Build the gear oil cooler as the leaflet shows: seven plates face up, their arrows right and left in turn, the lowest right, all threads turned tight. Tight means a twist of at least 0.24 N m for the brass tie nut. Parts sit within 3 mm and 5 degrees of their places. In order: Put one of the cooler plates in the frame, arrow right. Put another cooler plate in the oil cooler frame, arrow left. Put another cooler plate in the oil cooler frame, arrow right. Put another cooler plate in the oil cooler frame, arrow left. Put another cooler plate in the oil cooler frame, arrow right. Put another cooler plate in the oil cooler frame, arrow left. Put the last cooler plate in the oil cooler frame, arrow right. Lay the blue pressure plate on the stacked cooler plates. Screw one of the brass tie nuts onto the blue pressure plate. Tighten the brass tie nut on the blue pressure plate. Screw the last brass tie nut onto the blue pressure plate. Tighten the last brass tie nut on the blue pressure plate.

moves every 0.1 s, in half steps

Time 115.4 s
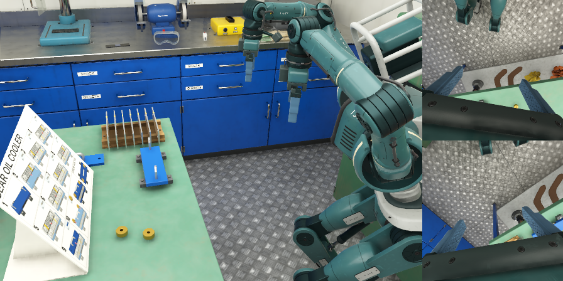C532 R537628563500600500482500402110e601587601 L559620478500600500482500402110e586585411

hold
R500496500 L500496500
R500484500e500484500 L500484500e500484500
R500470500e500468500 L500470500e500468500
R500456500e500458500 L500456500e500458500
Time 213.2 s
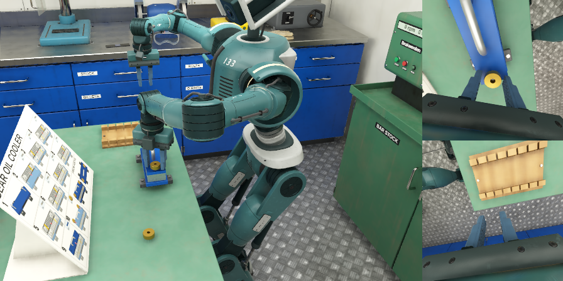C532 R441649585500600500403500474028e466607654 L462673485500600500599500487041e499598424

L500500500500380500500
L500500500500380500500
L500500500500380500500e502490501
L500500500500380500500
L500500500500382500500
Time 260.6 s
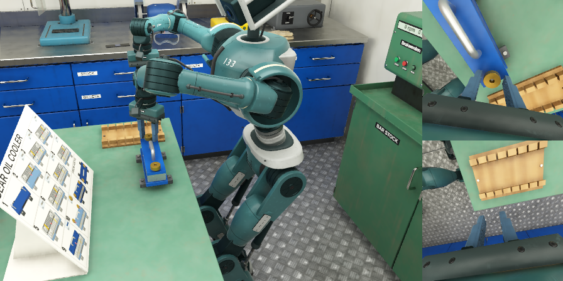C532 R441649585500600500403500474028e466607654 L451673528500600500406500534041e475590462

L500500500500428500500
hold
L500500500
hold
L500500500500500500460
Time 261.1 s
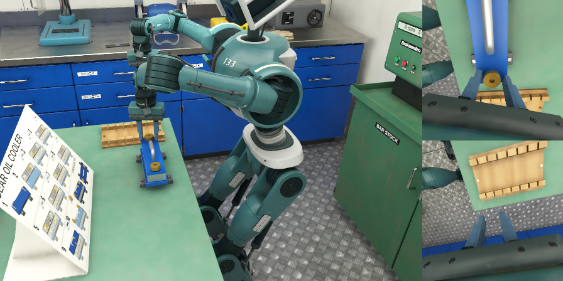C532 R441649585500600500403500474028e466607654 L451673527500600500400500503041e475589463

hold
hold
hold
L498500499500508500500
L498500499500550500500
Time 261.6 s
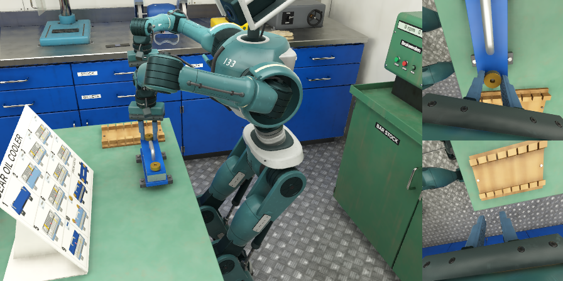C532 R441649585500600500403500474028e466607654 L451673527500600500400500509031e475589463

L498500499500594500500
L498500499500614500500
L498500499500618500500
L498500499500620500500
L498500499500620500500
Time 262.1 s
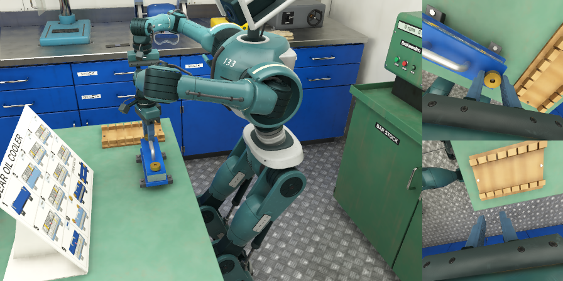C532 R441649585500600500403500474028e466607654 L451673527500600500459500591031e474594461

L498500499500620500500
L498500499500620500500e499512493
L498500499500620500500
L498500499500620500500
L498500499500620500500
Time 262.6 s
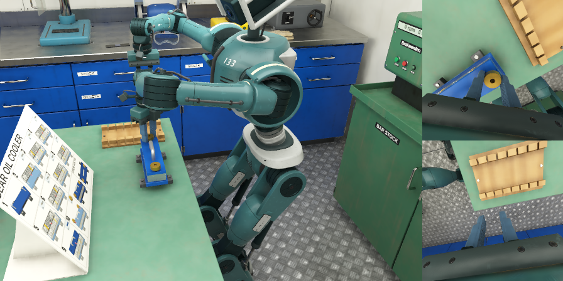C532 R441649585500600500403500474028e466607654 L451674527500600500564500577031e473599459

L498500499500620500500
L498500499500620500500
L498500499500620500500
L498500499500622500500e500502500
L498500499500620500500
